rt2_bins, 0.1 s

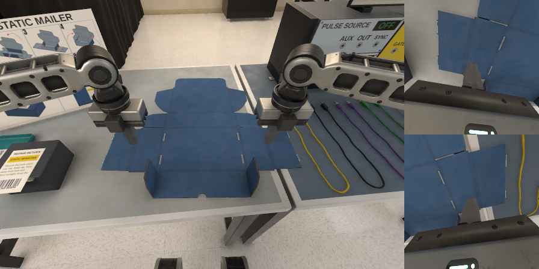R 414 -192 64, -1 0 -100, -1 -100 0, 0. L 417 183 65, 0 0 -100, -1 -100 0, 0. Base. Head -1 50. Camera 117 -1 434, 65 -1 -76, -2 -100 0

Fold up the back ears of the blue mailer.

0 149 122 125 128 128 128 255 148 133 126 128 128 128 255 128 128 128 128 128
